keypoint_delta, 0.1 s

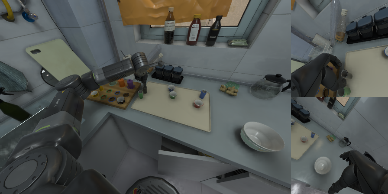R 412 218 99, 0 100 0, 52 0 86, 96, tips 15 -12 123, 21 106 124, 4 106 125, -13 107 122, -28 104 102. L -41 389 520, 0 100 0, 15 0 -99, 43, tips 15 -18 124, 24 -76 126, 6 -76 125, -10 -40 66, -21 -39 60. Base. Head 32 37. Camera 1273, -6 70 71, 100 8 0

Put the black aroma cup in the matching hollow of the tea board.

R500500500 L500506500500500504502500495t500500500i500500500m500500500r500500500l500500500 B500500500
